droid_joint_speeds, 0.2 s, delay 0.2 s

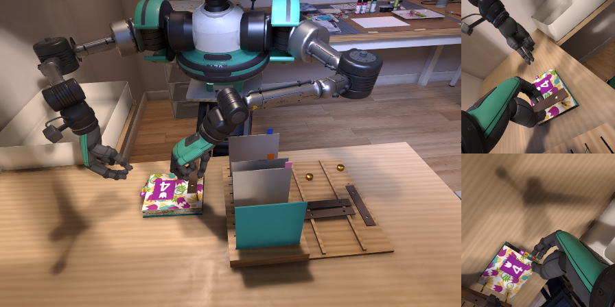R joints 93 61 -79 103 -85 87 -57, 507 -190 93, -11 73 -67, 11 -66 -74, 11, tips 15 34 124, 24 60 125, 6 60 125, -9 39 64, -21 39 59. L joints 96 37 -87 101 97 -55 -19, 498 -15 86, 0 0 -100, -18 98 0, 17, tips 15 -30 124, 24 -62 125, 6 -63 125, -10 -43 56, -22 -42 51. Torso joints 174. Base. Camera 990 154 570, -76 -11 -64, -12 99 -3

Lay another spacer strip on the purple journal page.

[0.00, 0.01, 0.00, 0.00, 0.00, 0.00, -0.01, 0.89, 0.000, 0.000, 0.000, 0.000, 0.000, 0.000, 0.000, 0.000, 0.000, 0.005, 0.000, 0.002, 0.000, 0.000, 0.000, -0.07, 0.01, -0.03, 0.00, -0.06, 0.06, -0.02, 0.97, 0.000, 0.000, 0.000, 0.000, 0.000, 0.000, 0.000, 0.000, 0.000, 0.000, 0.000, 0.000, 0.000, 0.000, 0.000, 0.000, 0.000, 0.000, 0.00]
